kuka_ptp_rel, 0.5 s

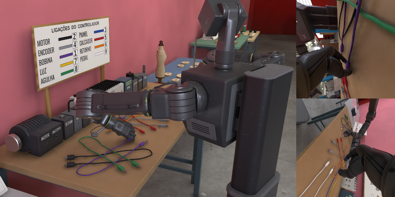R joints 55 95 -58 108 132 -54 -108, 451 -371 171, 57 6 -82, -9 100 0, 17, tips 12 18 104, 13 60 105, 6 36 62, -8 34 55, -18 32 50. L joints 82 29 -113 76 -27 67 12, 463 34 10, 10 -70 -71, 99 16 -2, 10, tips 11 -23 105, 13 -55 106, 6 -37 63, -8 -34 55, -18 -33 50. Torso joints 710. Base. Camera -461 937 652, 64 -70 -33, -73 -68 2

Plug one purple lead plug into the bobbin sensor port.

R: PTP_REL {A1 0.00, A2 -0.10, A3 0.02, A4 -0.09, A5 -0.07, A6 -0.05, A7 0.05}
R: GRIP(17.4)
L: GRIP(0.0)
L: SET_thumb({thumb_x 0.5, thumb_y -5.9, thumb_z 0.1})
L: SET_index({index_x 1.0, index_y 6.8, index_z 0.6})
